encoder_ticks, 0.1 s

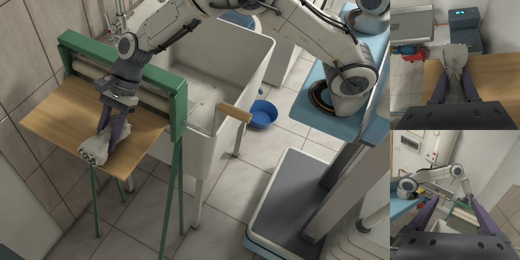R joints 19 14 110 70 110 33, 596 -64 792, -16 98 -7, 93 17 32, 80. L joints 26 47 87 119 -43 109, 730 569 472, 1 67 -75, 100 0 1, 28. Torso joints 780. Camera 326 887 1185, 26 -53 -81, -87 -49 3
2259,2203,3300,2848,3303,2423,80,2348,2583,3033,3405,1560,3288,28,780

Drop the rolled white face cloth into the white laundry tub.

2259,2204,3300,2848,3303,2423,80,2339,2542,3034,3435,1538,3238,18,780
